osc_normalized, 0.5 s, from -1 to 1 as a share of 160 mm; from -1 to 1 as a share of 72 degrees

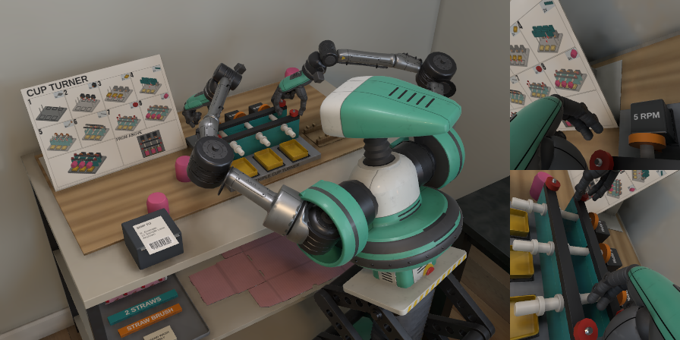R 548 -143 126, 0 0 -100, 79 62 0, 47, tips 15 14 124, 24 77 125, 6 77 126, -10 40 66, -21 39 59. L 674 102 125, 0 0 -100, -95 -31 0, 47, tips 16 -14 124, 24 -77 126, 6 -77 125, -10 -40 66, -21 -39 60. Base. Camera -505 975 1064, 58 -54 -61, -68 -73 -1

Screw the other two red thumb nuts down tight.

[-0.063, -0.052, 0.013, 0.000, 0.000, 0.000, 0.22, -0.007, -0.004, 0.000, 0.000, -0.056, 0.000, 0.000, -0.065, 0.000, 0.000, 0.000, 0.000, 0.000, 0.000, 0.000, -0.079, -0.023, 0.014, 0.000, 0.000, 0.000, 0.22, -0.002, 0.009, 0.003, 0.000, 0.062, -0.003, 0.000, 0.053, 0.000, 0.000, 0.000, 0.000, 0.000, 0.000, 0.000, 0.001, 0.002, 0.001]
